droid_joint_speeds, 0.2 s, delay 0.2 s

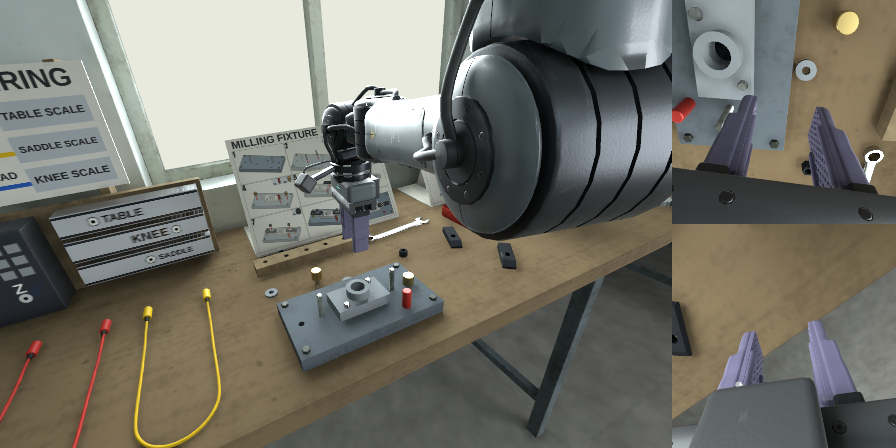R joints -36 -8 17 118 -27 -80 38, 202 -289 120, 0 1 -100, -48 -88 -1, 40. L joints -15 3 -14 103 23 -88 -104, 333 199 118, 0 0 -100, 99 -10 0, 44. Torso joints 682. Base. Camera -128 426 414, 82 -34 -46, -42 -91 -7

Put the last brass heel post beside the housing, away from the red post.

[-0.01, 0.00, -0.01, 0.00, 0.00, 0.00, 0.00, 0.58, 0.31, -0.15, 0.40, -0.54, 0.07, 0.25, 0.16, 0.54, 0.000, 0.000, 0.000, 0.00]
